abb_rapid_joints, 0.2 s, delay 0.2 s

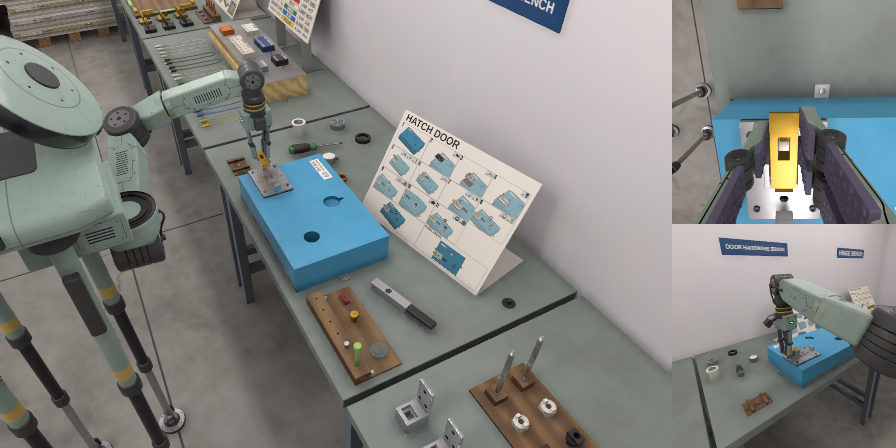R joints -85 106 76 92 73 103 -100, 638 310 154, 0 0 -100, 100 -2 0, 23. Torso joints 607. Base. Camera 258 -981 1042, 33 67 -67, 90 -45 0
MoveAbsJ [-85.2,105.7,76.4,91.8,73.2,102.6,-99.6], vmax, fine, tool0;
g_MoveTo 23.2;
Set_torso [607.5];
Set_base [0.0,0.0,0.0];

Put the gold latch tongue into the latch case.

MoveAbsJ [-85.4,105.0,77.1,92.6,73.8,101.8,-99.7], vmax, fine, tool0;
g_MoveTo 14.6;
